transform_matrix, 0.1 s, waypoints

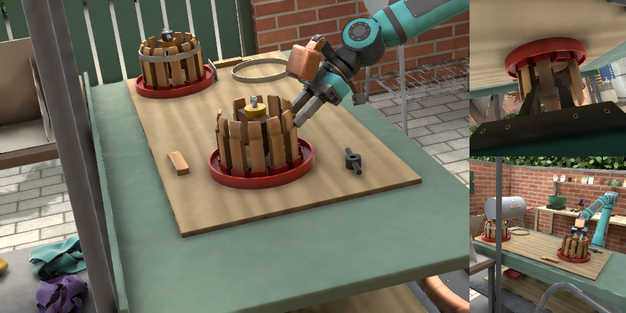R 565 144 94, 72 43 -55, -51 86 0, 33. Base. Camera 521 1639 711, 11 -90 -42, -99 -6 -12
matrix: -0.471 -0.510 0.720 0.565 -0.275 0.860 0.429 0.144 -0.838 0.004 -0.546 0.094; gripper: 0.033
base: 0.000 0.000 0.000

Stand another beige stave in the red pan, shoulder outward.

matrix: -0.472 -0.505 0.722 0.565 -0.277 0.863 0.422 0.145 -0.837 -0.001 -0.548 0.095; gripper: 0.031
base: 0.000 -0.001 0.000
